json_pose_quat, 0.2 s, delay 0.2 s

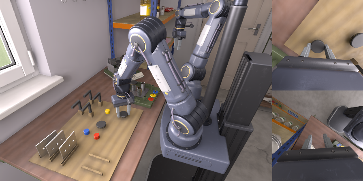R 191 -484 1113, 0 0 -100, -58 82 0, 40. L 383 83 890, 1 0 -100, 76 65 1, 48. Base. Camera 112 713 1482, 26 -80 -54, -95 -31 2
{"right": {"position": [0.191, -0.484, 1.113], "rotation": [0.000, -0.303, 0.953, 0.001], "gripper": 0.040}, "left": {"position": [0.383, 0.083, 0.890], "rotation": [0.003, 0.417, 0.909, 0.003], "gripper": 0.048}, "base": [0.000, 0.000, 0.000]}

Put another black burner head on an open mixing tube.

{"right": {"position": [0.191, -0.484, 1.114]}, "left": {"position": [0.380, 0.055, 0.922], "rotation": [0.001, 0.417, 0.909, 0.002], "gripper": 0.039}}
